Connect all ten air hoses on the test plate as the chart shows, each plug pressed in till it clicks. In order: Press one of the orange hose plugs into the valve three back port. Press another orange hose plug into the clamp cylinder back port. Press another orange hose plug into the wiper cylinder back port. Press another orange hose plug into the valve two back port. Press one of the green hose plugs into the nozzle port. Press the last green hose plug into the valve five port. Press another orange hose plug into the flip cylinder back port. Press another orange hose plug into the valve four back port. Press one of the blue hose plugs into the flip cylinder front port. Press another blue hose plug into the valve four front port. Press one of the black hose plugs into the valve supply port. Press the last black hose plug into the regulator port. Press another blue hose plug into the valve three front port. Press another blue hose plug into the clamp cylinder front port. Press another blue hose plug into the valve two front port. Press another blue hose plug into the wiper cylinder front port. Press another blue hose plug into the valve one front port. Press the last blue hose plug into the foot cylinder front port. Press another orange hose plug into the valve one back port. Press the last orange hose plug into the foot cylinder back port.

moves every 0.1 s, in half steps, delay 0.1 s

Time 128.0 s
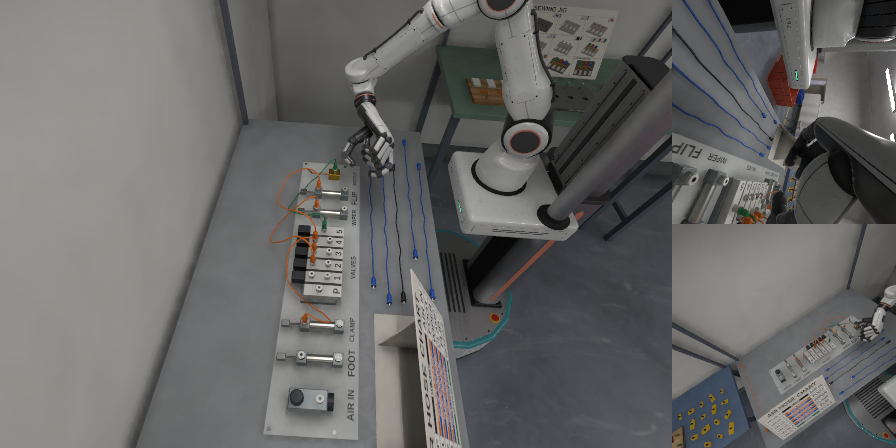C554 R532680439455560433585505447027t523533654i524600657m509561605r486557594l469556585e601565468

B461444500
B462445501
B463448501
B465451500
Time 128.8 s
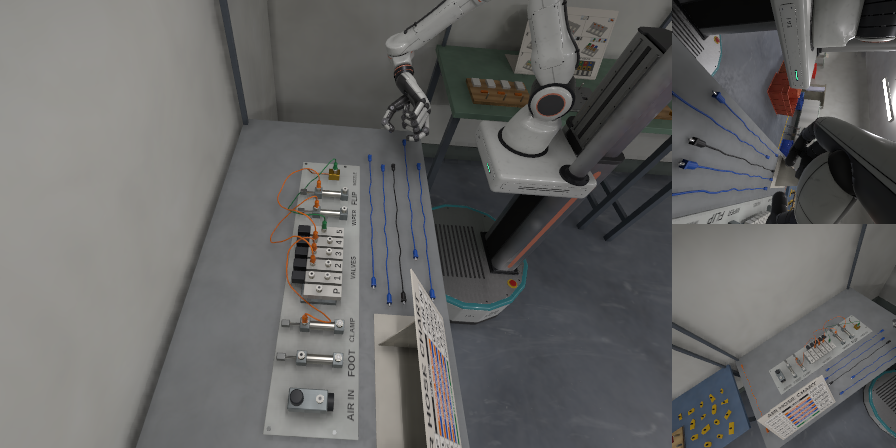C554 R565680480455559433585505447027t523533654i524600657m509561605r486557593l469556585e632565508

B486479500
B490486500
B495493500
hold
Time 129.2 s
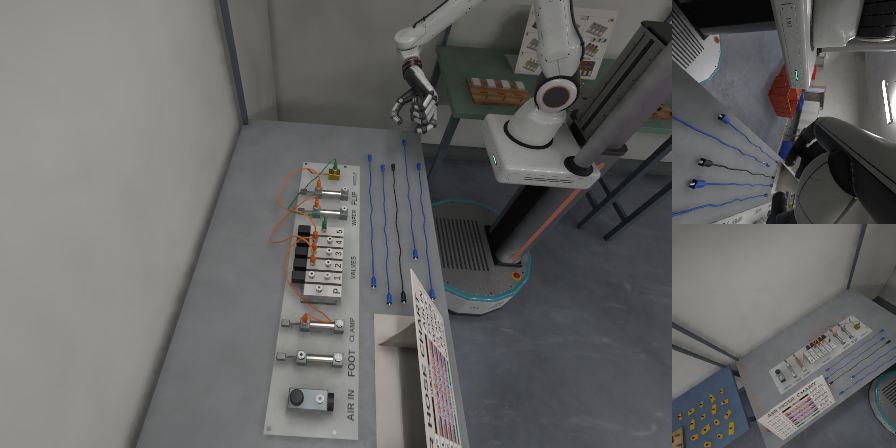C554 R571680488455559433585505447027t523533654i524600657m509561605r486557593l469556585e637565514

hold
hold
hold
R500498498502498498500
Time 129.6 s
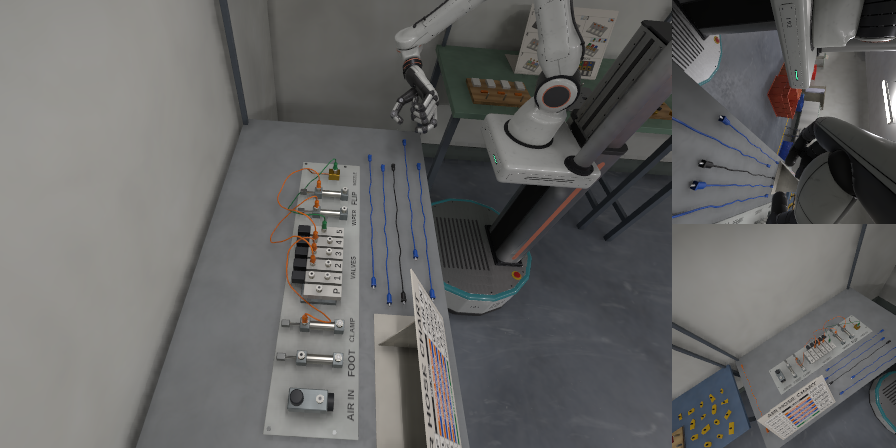C554 R571680488455559433585505447027t523533654i524600657m509561605r486557594l469556585e637565514

R490496490514486491500
R481496481527474483500
R475502477539468476500
R475510479547470472500
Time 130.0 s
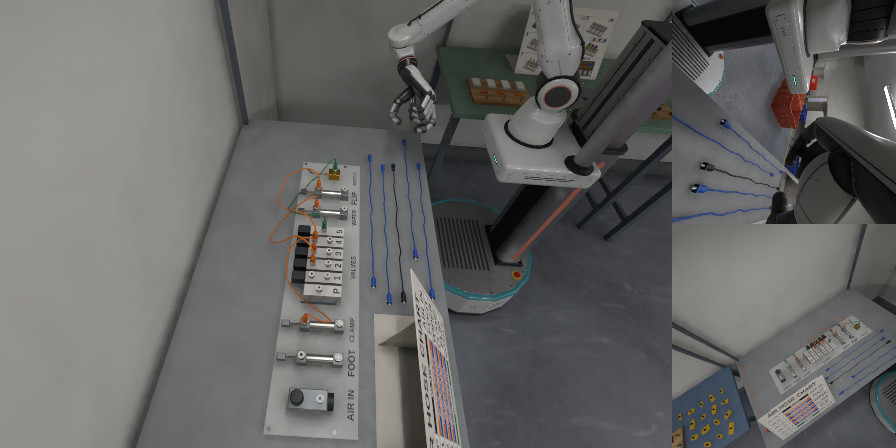C554 R569680486470572437592503460027t523533654i524600657m509561605r486557593l469556585e632567508

R475516483551474474500
R477522487555478477500
R475528489559480481500
R474532491561482485500
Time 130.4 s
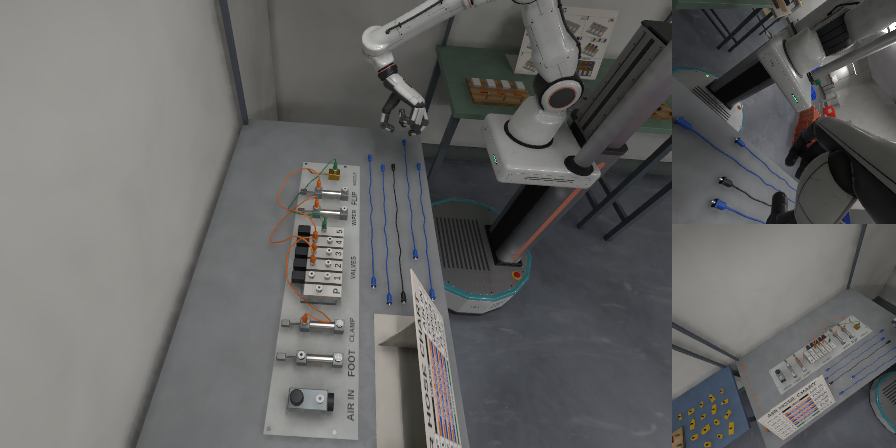C554 R565685484497595468598496478027t523533654i524600657m509561605r486557594l469556585e620574497

R472538491563486489500
R471544489562488493500
R471554485564488497500
R471564483564486501500
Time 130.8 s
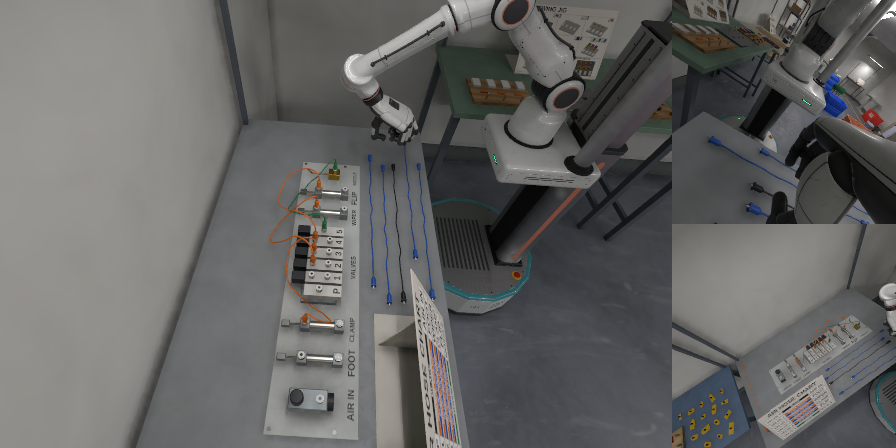C554 R558695485508599515599494487027t523533654i524600657m509562605r486557594l469556585e609589483

R477572483558488505500
R483578485548490506500
R490572492530492503500
R498556496
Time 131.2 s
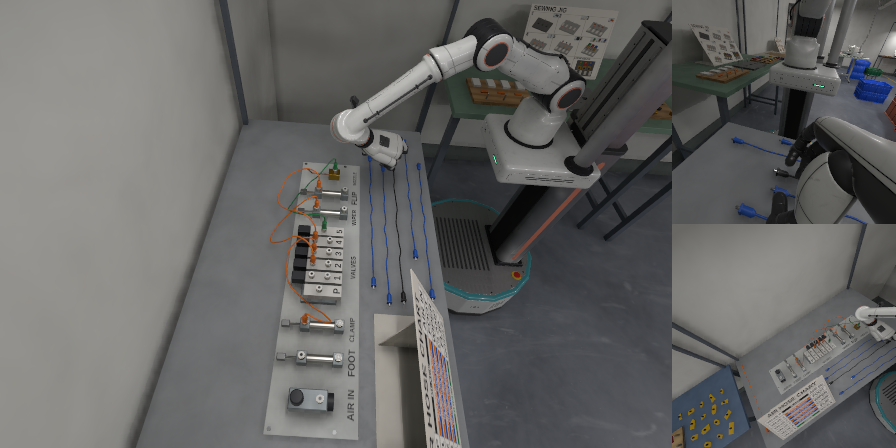C554 R553710483504585552600499494027t523533654i524600657m509562605r486557594l469556585e601608470

R504532502502498504500
R504510502
hold
hold
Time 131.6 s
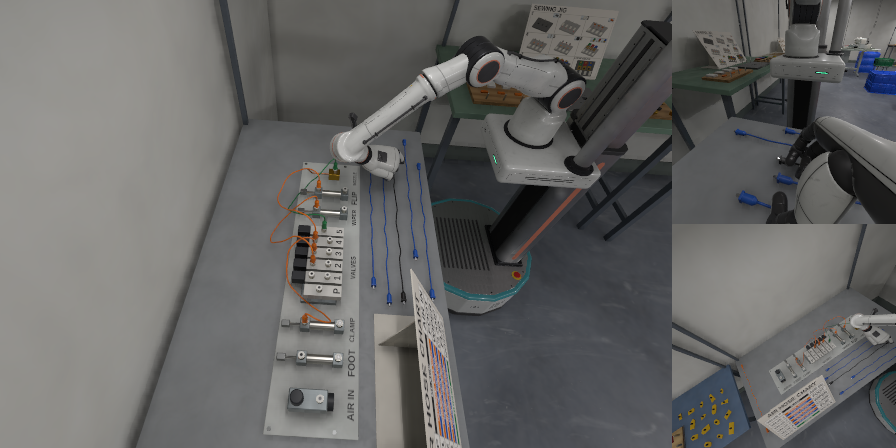C554 R552716483503583555600500495027t523533654i524600657m509562605r486557594l469556585e601610469

R502500502498500500500
hold
R510506502t501506501i500495500
R522518503
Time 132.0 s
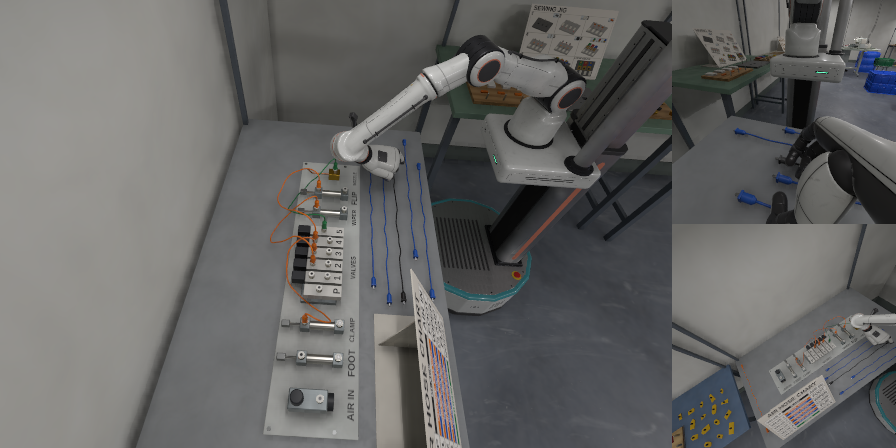C554 R553716483503584554600500495027t523533654i524600657m509561605r486557594l469556585e601610469

R526526503t501506500i501495500
R520526503i501495500
R510522502i500495500
R504518500t500501500i500495500
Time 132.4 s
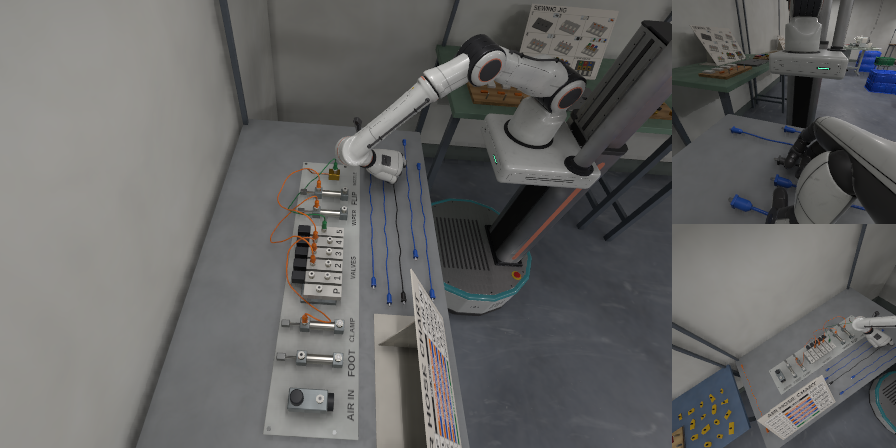C554 R557722483503584555600500495016t524540655i525593657m509561605r486557594l469556585e601610469

R502514500t500502500i500495500
R502510502t500503500i501495500
R502508502t500503500i501495500
Rt500504500i501495500
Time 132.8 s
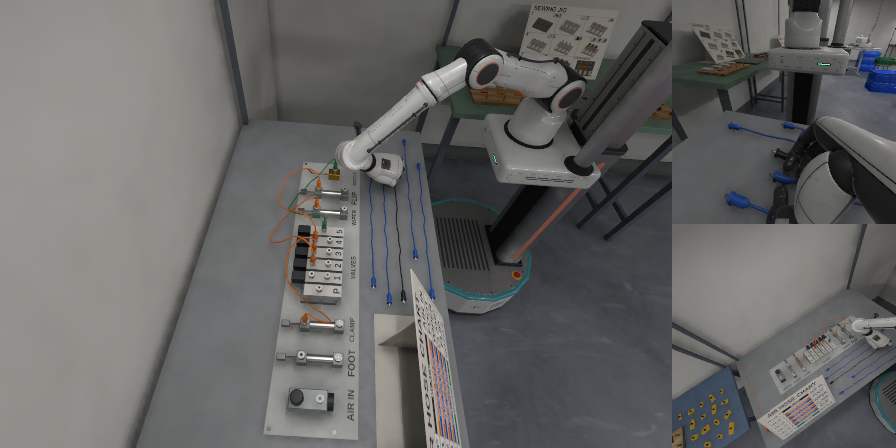C554 R557724483503584555600500495011t525542654i525587657m509561605r486557594l469556585e600612468

Ri500495500
Rt499504500i500495500
Rt499504500i500495500
Rt499504500i500495500
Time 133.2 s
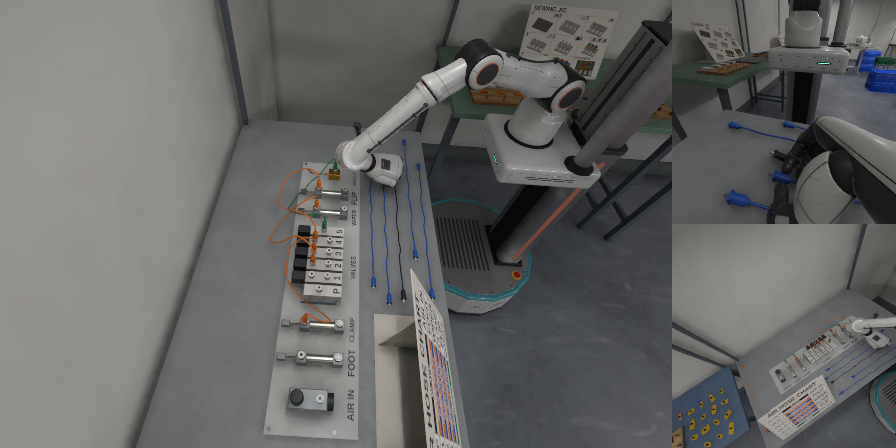C554 R557725483503584554600500495005t525546654i526582657m509561605r486557594l469556585e600612468

Rt499504500i500495500
Rt499500500i500499500
Rt500505498i501495497m500500498r500500499l501500499
Rt500511495i502489494m500500496r500500496l501501496
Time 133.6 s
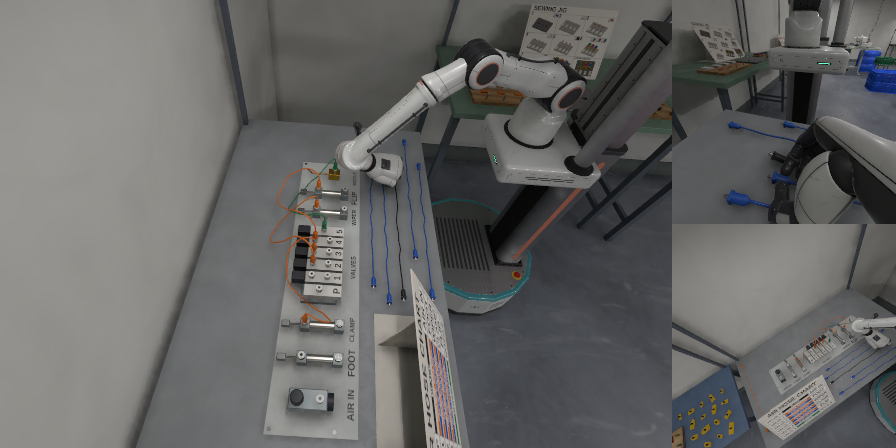C554 R557725483503584554600500495001t525548654i526579657m509561605r486557594l469556585e600612468

Rt501515494i503485492m500499495
Rm500500495r500500496l501501496
Rt501515494m500500495r500500496l501501497
Rm500500495r500500496l501501497
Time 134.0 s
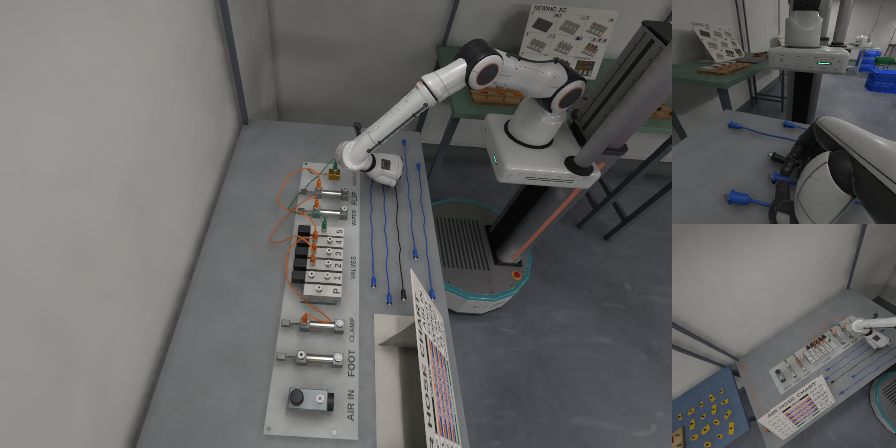C554 R557725483503584554600500495000t525549654i527577656m509561599r486557589l470557580e600612468

Rm500500496r500501496l500501497
Rm500500496r500501496l500500497
Rm500500496r500501496l500501497
hold
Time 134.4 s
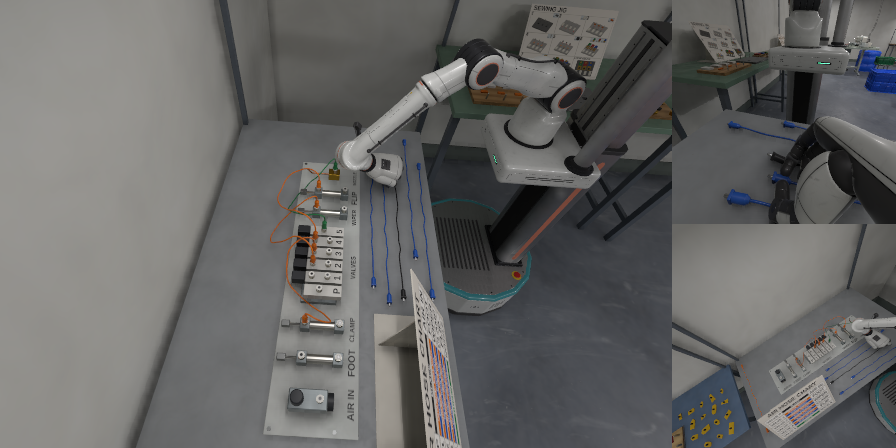C554 R557725483503584554600500495000t525550654i527577656m509561594r486558584l470558576e600612468

R504498504m500501497r499501497l500501497
R504470504
R502432502496502502500t501514494i502487494m500502498r499502498l500501498
R496398498478510507500t501511495i502489495m500502498
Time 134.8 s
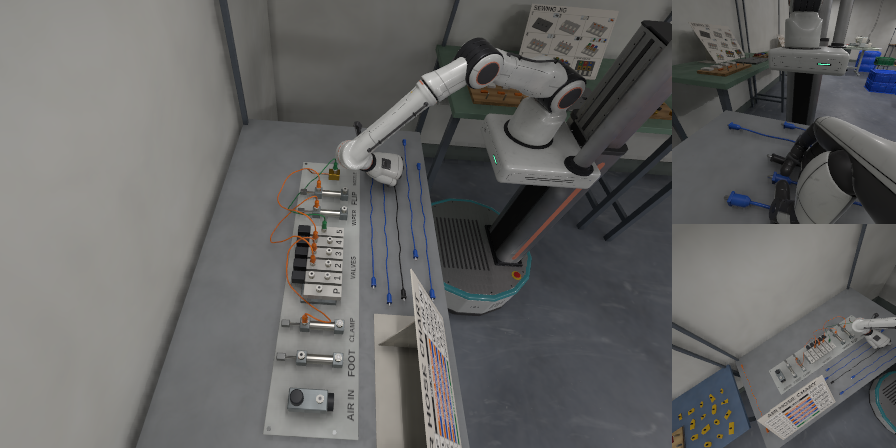C554 R557721483503584554600500495000t524550654i526577656m509562590r486559581l469559573e602606469

R492382496459520510500t501513494i502488494r500502499
R488390495449526514500t502515494i503487493
R486406493443526515500t502515493i503486492
R484422489441526515500
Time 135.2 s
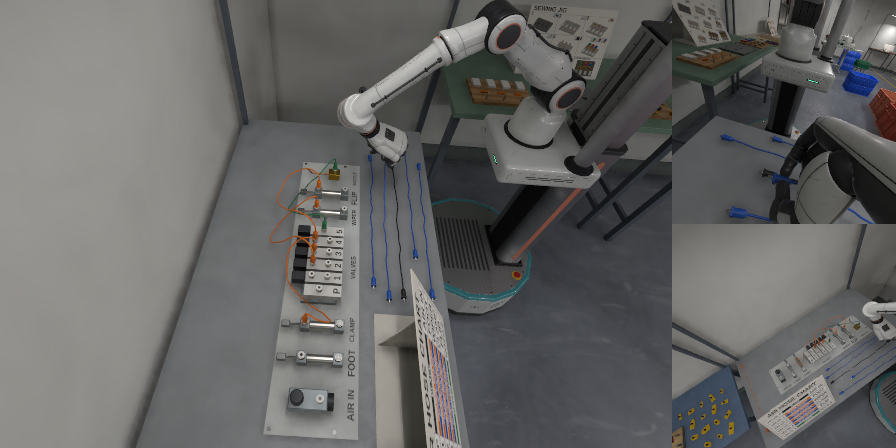C554 R555699480499597526598506480000t524550655i527577656m509564589r486561580l469560572e612584482

R481434485441524517500
R477440483443524519500
R475446479443524521500
R471452475443524525500
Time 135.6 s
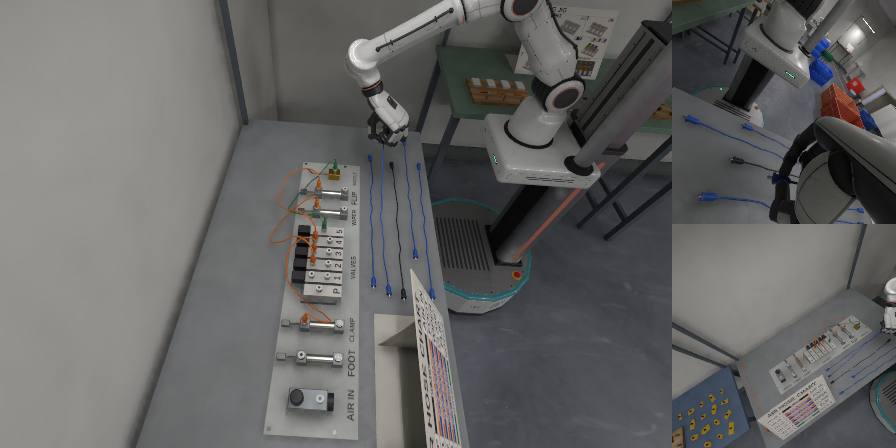C554 R549685474485598485591508460000t524550655i528577656m509564589r486561580l469560572e621574494

R467458468445524527500
R462464462447526527500
R452472452447526529500
R439490439448526532500
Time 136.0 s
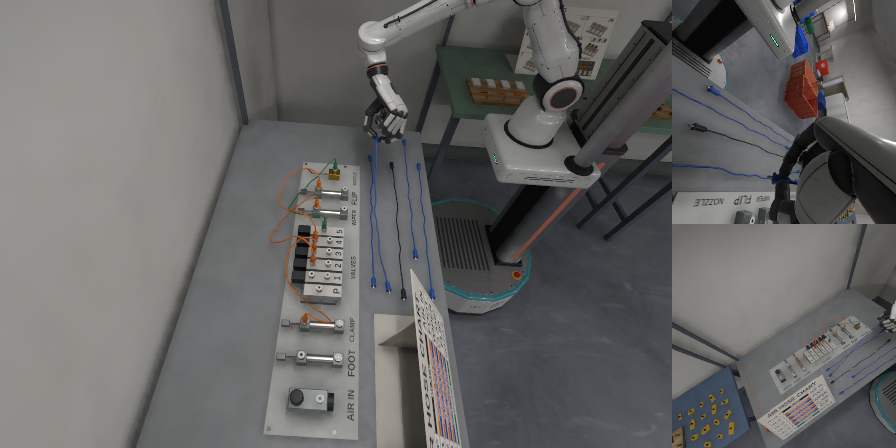C554 R540676464461580454581505441000t524550655i528577656m509564589r486561580l469560572e626570500

R427510426452526532500
R429544427465520524500
R437574433475514515500
R458592456486508505500
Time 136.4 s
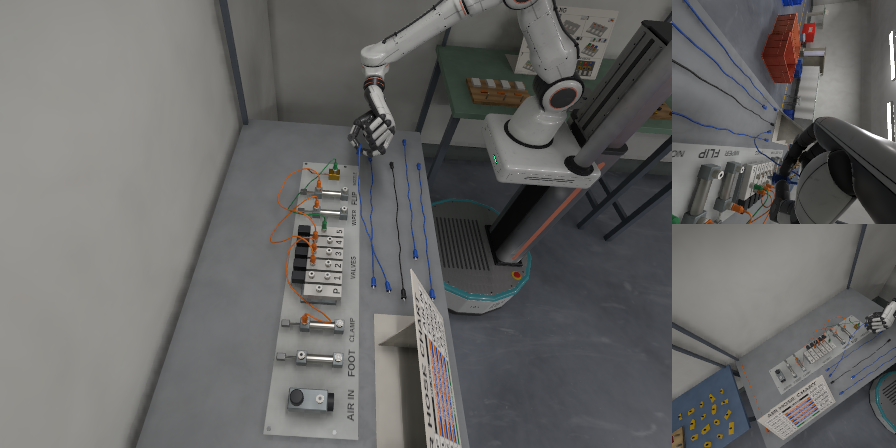C554 R524680448440556442570500428000t524550655i528577656m509564589r486561580l469560572e616579499

R477598475492504500500
R492578492
R500562498498502500500
R502532502
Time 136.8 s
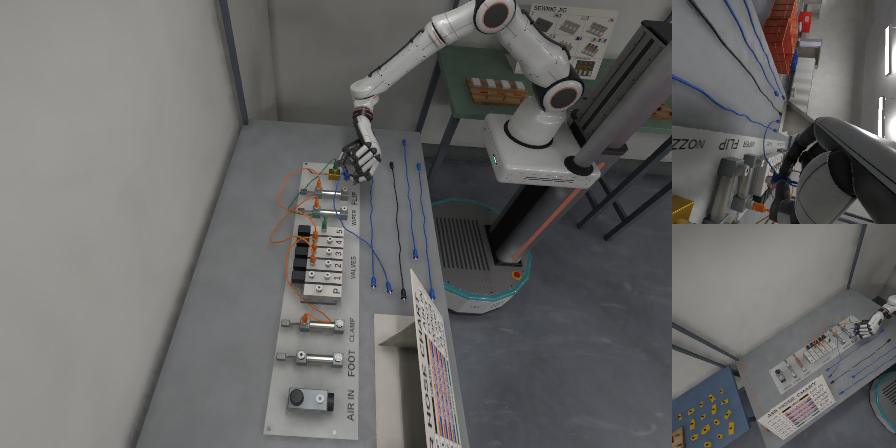C554 R518699443439553441568496427000t524550655i528577656m509564589r486561580l469560572e606592498

Rt503514493i501487493
Rt503513494i501489494
Rt502508496i500493496r499501499l500500499
Rt502507497i501494497
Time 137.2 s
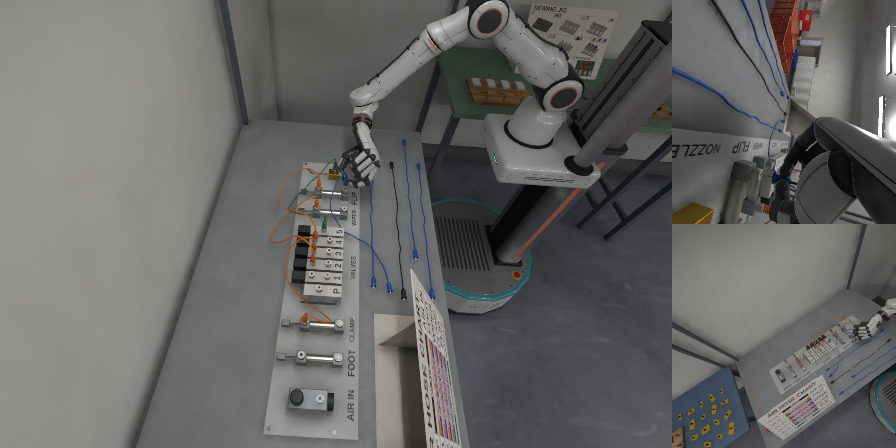C554 R519702443439553441567496426000t525550655i527577656m509564589r486561580l469560572e606592498

hold
Rl501500500
R502498502
hold
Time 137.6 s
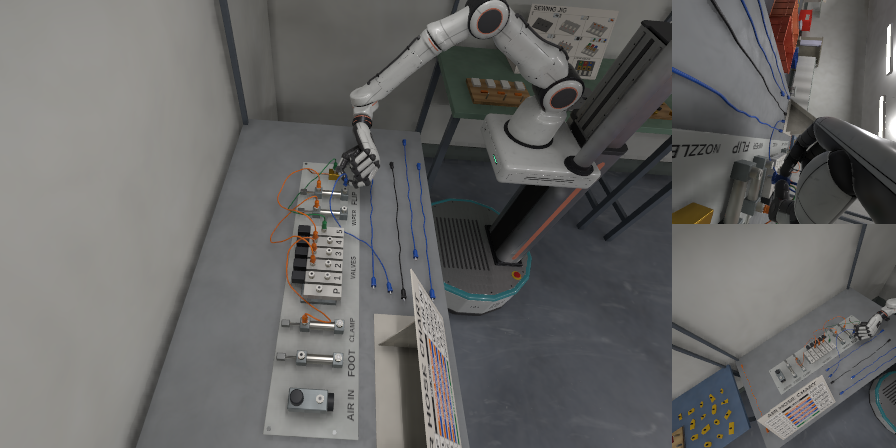C554 R519702443439553441567496426000t525549655i527577657m509564589r485561579l469560572e606592498

hold
hold
R500506502498500498500
R500514502496500496500
R500514502496500498500
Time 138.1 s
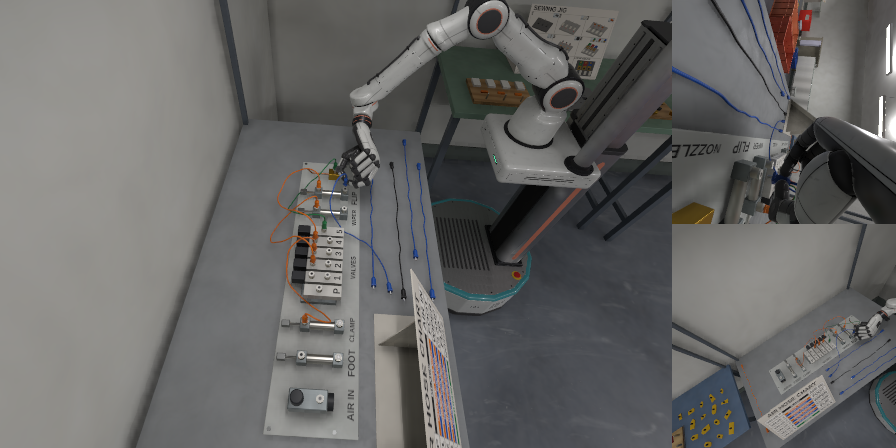C554 R518703443439553441567495426000t525549655i527577657m509564589r485561579l469560572e605594498

R502510502
R502508500
R502510500
Rt501509496i501491496
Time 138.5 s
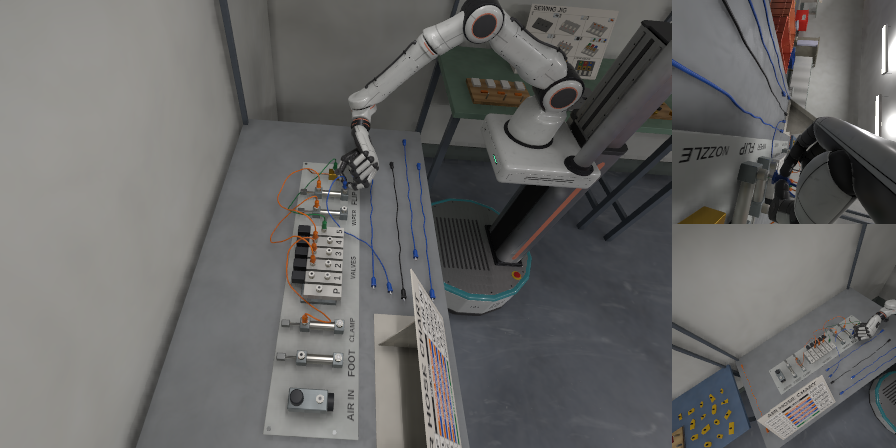C554 R518705443439552440567494426000t525550655i527577657m509564589r485561579l469560572e604596499

Rt501511495i501490495
Rt502512495i502489494
Rt502514494i503487493
Rt502515493i503486492
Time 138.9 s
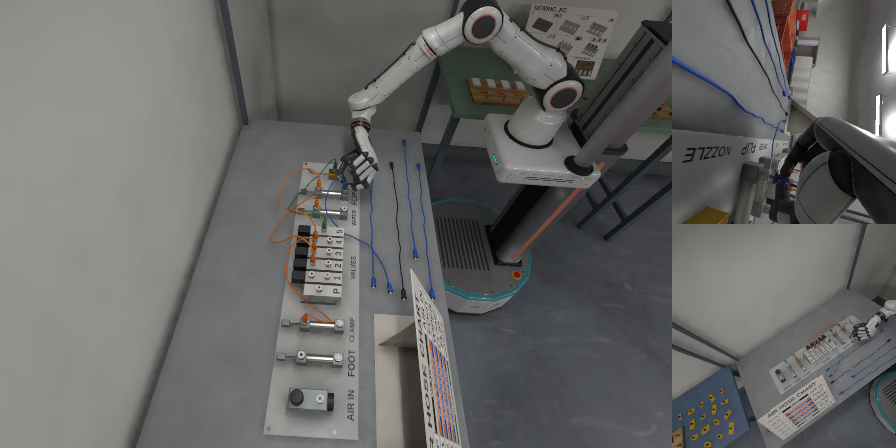C554 R518706443439552440567494426000t525550655i526577657m509564589r485561579l469560572e604596499

Ri502485491
Rt502515493
R504502502t503517492i504483490m500500501l500499501
R506504504498500498500t504524487i505477485r500500501
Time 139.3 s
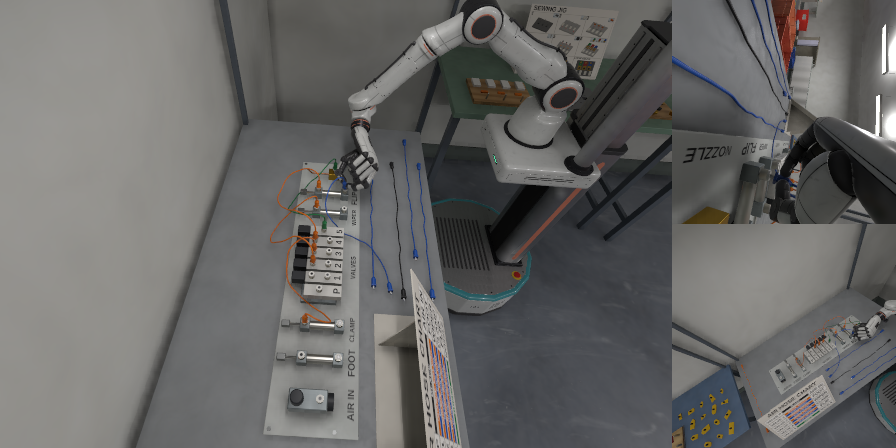C554 R518706443439552440567494426000t524550655i526577657m509564589r485561579l469560572e604596499

R510508506t504525486i505476484
R510514506t504526486i505475484l501500500
R508518504r500500499
R506522502i505474482
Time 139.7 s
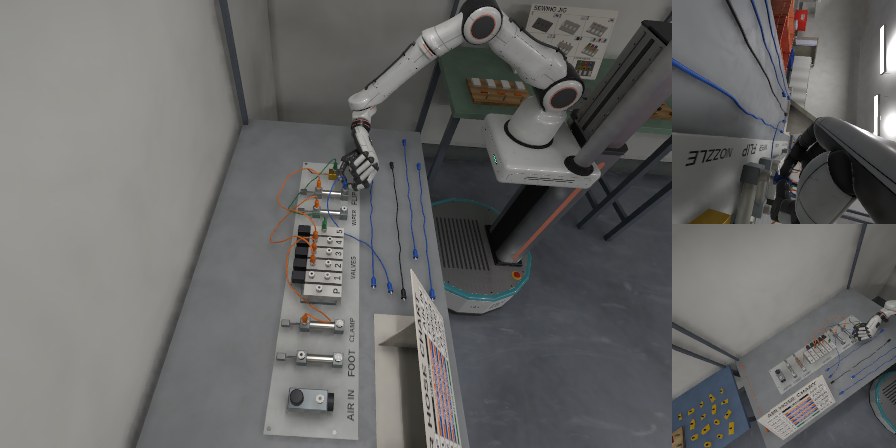C554 R519707444440552440567493426000t522551655i526578658m509564589r485561580l468559572e603597499

R506522502
R506520502
hold
hold
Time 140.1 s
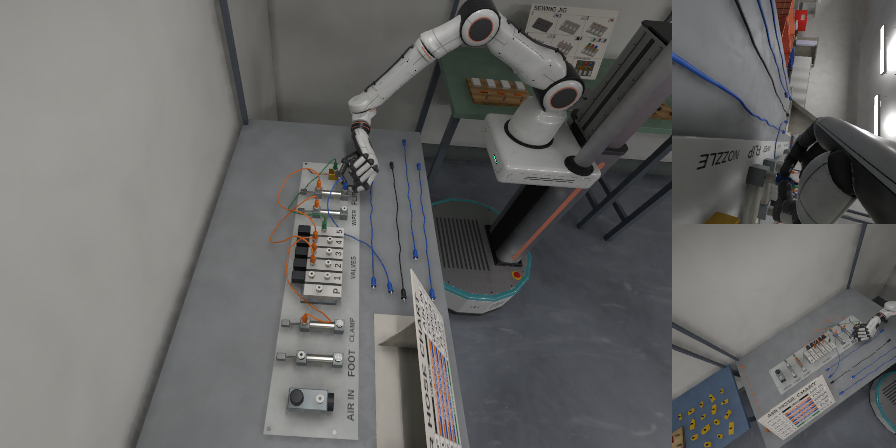C554 R519708444440552439567493426000t521552654i526578658m509564589r486561579l468559572e603598499

hold
hold
R504500502t506521489i504477485
R504492502t503509496i502490495
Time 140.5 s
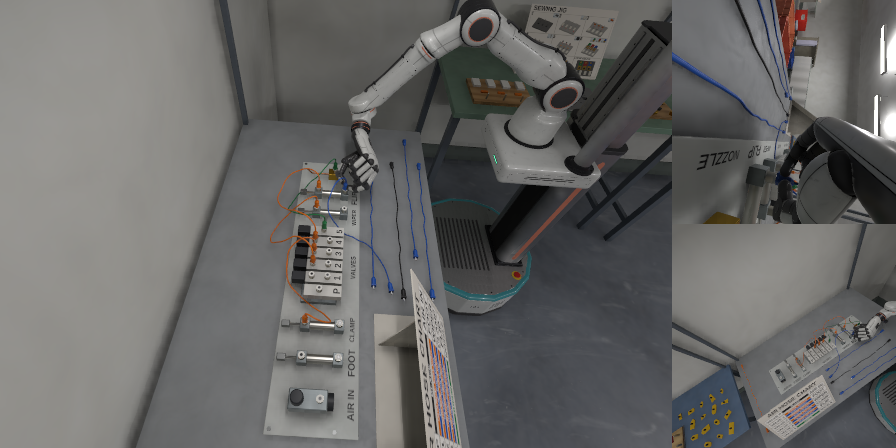C554 R519708444440552440567492426000t521552654i526578658m509564589r486561579l468559572e603598499

R506488504t500499500i499500500
R510486506i499501500
R513478513t499498500i499502500
R519472521t499498499i500503499
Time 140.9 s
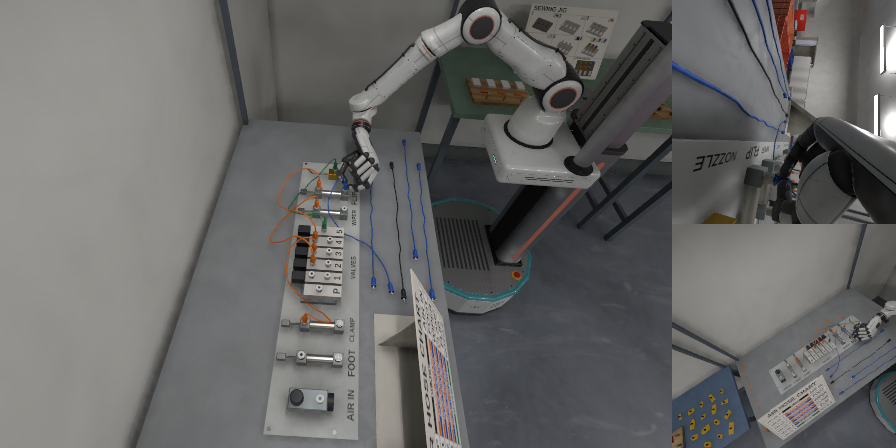C554 R520706445440552440567492426000t521550655i526579659m509564589r486561579l468559572e604595500

R527460527t500495499i499507499m500499503r500499502l500499502
R529456527t502493500i499509499m500499508r500498506l501498505
R521468519t503496500m499499508r500498505
Rt503499500i500503499m499500509r500498509l501498507
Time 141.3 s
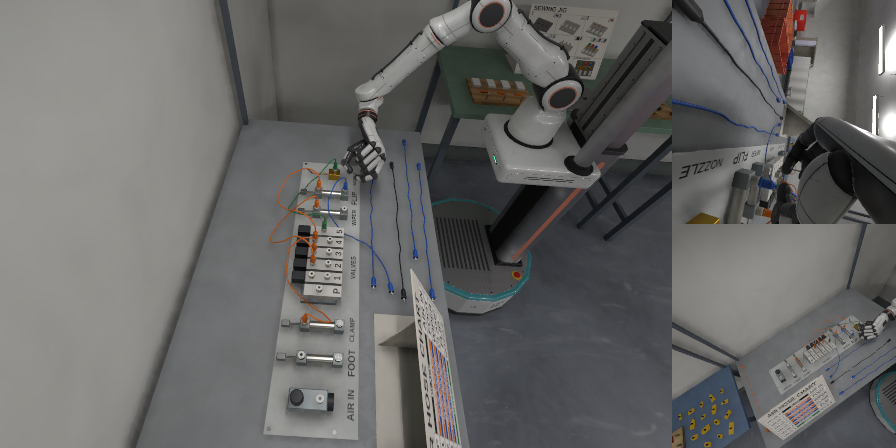C554 R525698450439552440567493426009t522545654i525587657m509563595r486559583l469557575e609588502

Rm500499508r500500506l501499505
Rm500500503r500500505l500500504
R502494500t500498501i499502500m500500503r500500503l501500502
R502470498498506496500t500493501i499507500m500500503l501500502
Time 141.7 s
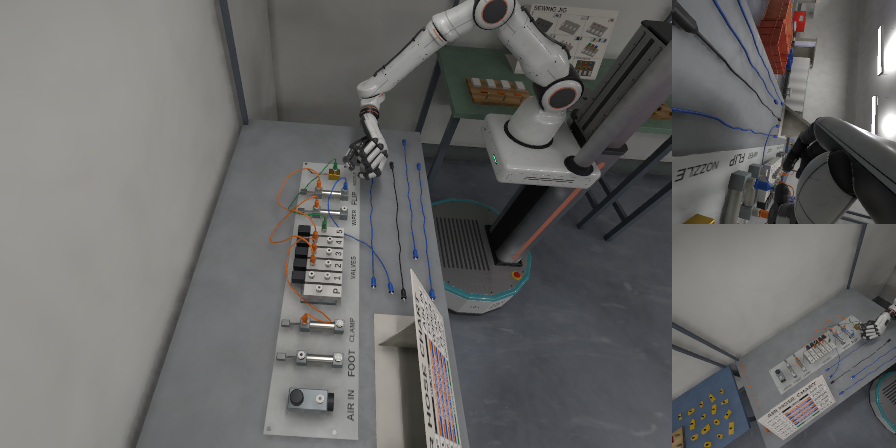C554 R525698450440553440567492426010t524545654i525589657m509562602r486559590l469556581e609588502

R504448492496514490500t499489501i498511499m500500503r500499502l501500502
R509462476491528480500i499509500r500499502l500500502
R516488457486540467500
R521504439484544461500i500501500
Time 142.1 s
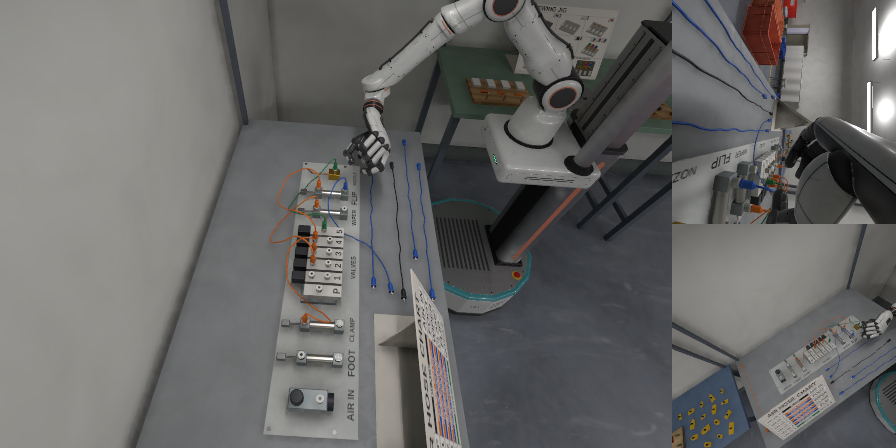C554 R526691447438557447553481417025t523534655i523599656m509562605r486557593l469556584e615580499

R523504429484544459500
R526506421484544459500
R530508411484544457500t500500499
R532510407486542457500
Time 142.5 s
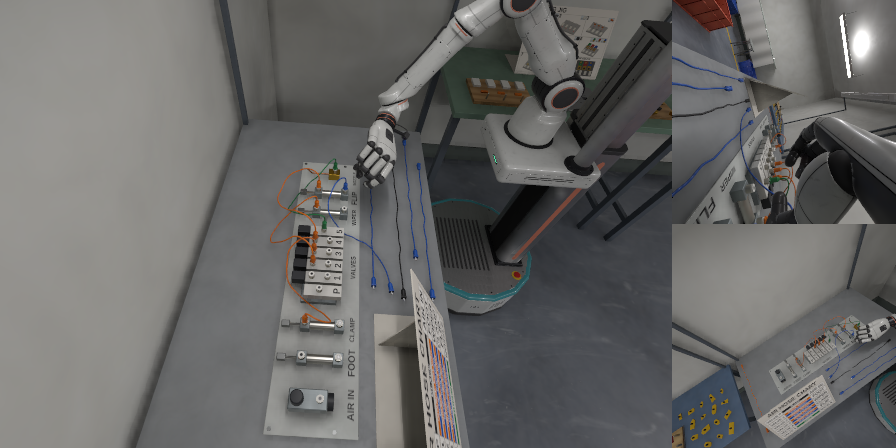C554 R531693431443571460513460409026t523533655i524600656m509562605r486557593l469556584e621574488

R533510403486542457500
R535512400484542455500
R537512398482540457500
R537512398482540457500
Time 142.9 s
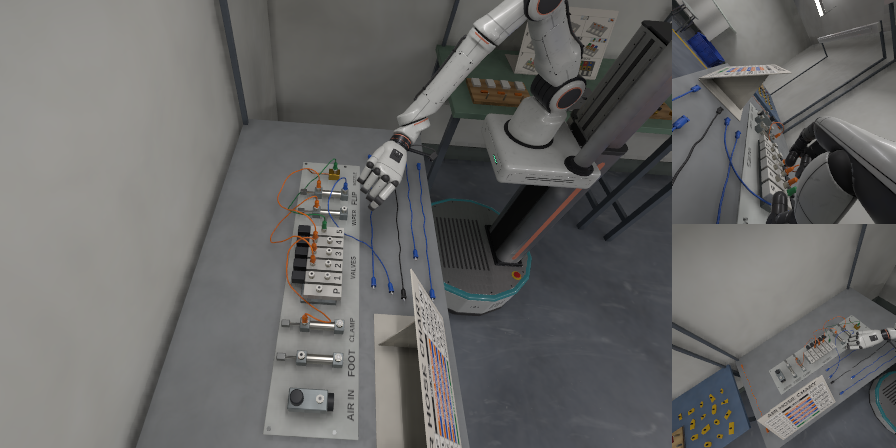C554 R538697410459585467469453417026t523533654i524600656m509562605r486557593l469556584e626572475

R537514398482542457500
R535514400482542457500
R534516406482540457500
R533516405480540457500
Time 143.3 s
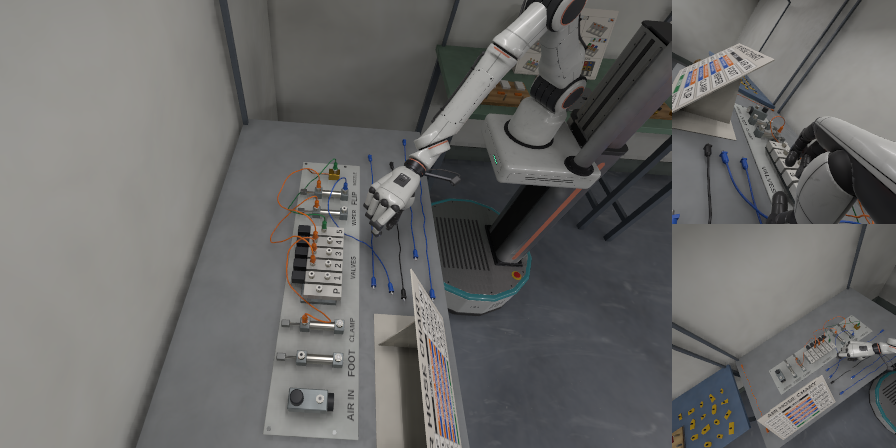C554 R546701387479591464431460440026t523533654i524600656m509562605r486557594l469556584e631573462

R530518413480540459500
R528520423480540459500
R527522433480540459500
R523524447482538463500
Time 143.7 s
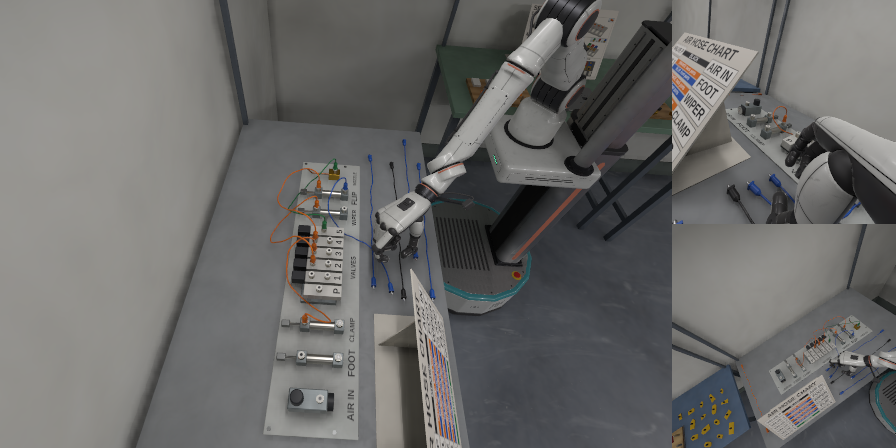C554 R553705368497589454407481469026t523533654i524600656m509562605r486557594l469556584e633577452

R516530463485532469500
R509540480491520480500
R504544496496508492500
R502528502
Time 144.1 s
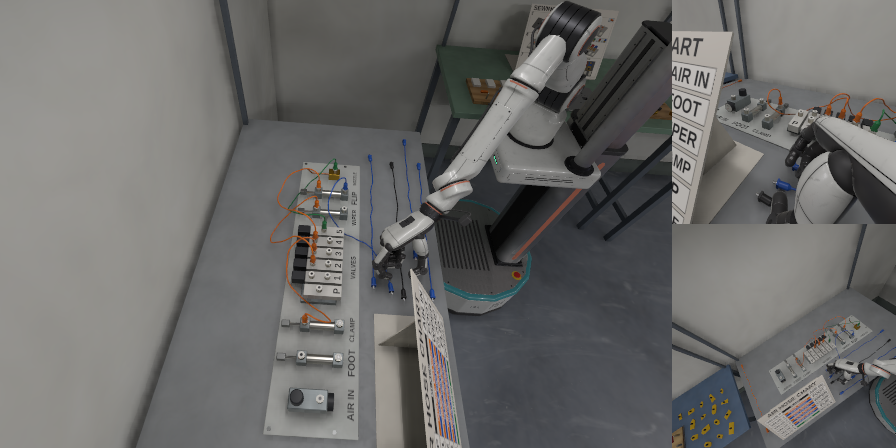C554 R556713361505584446401499490026t523533654i524600656m509562605r486557594l469556584e632582446

hold
hold
hold
R488512499t501504500i500497500
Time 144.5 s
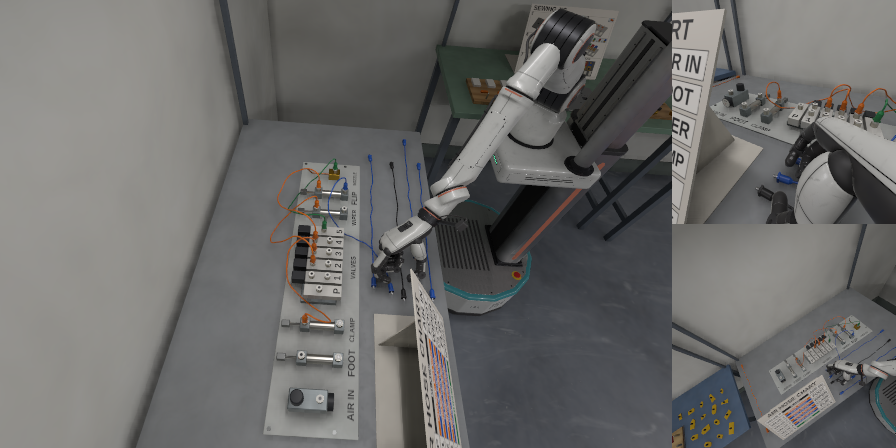C554 R556716360505584445401499490026t523533654i524600656m509562605r486557594l469556584e631583446

R474528497500502500500t501506500i501492500
R478528499i501490500
R488516501i501495500
R496512504t500502500i500496500
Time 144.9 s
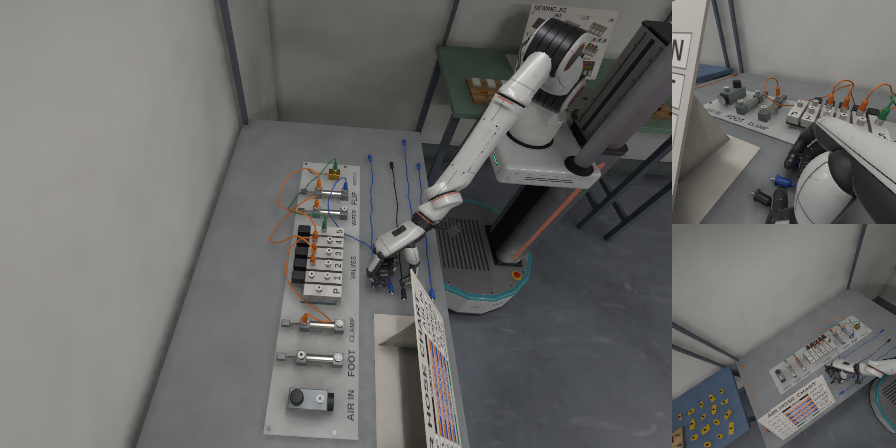C554 R552721360505584446400500491017t524539654i524592656m509562605r486557594l469556584e628588444

R500514504i500498500
R502512502t500502500
R504516502t500504500
Rt500501500i500499500
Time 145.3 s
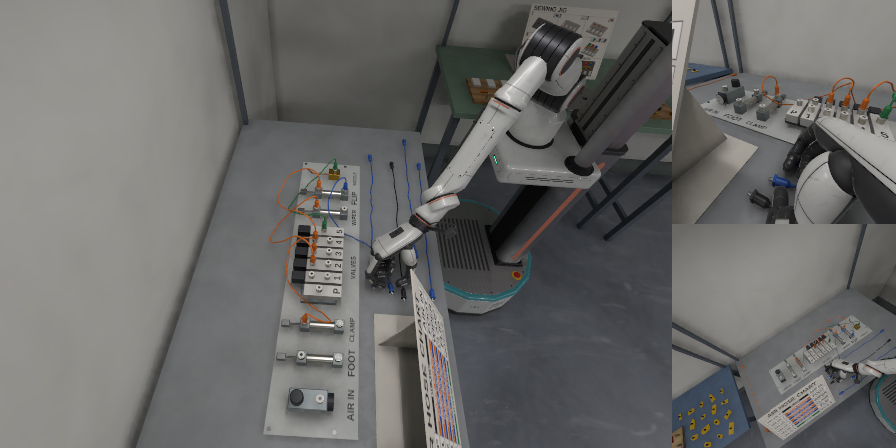C554 R550722360503584445400498491013t524541654i525588656m509562605r486557594l469556584e627590443

R508514502t501505498i501495499m500500497r500500497l501500498
Rt501509496i501491497m500499495r500500496l501501496
Rt501511496i501490496r500500496
Rt500498502i499504502m500500503r500500503l500500502
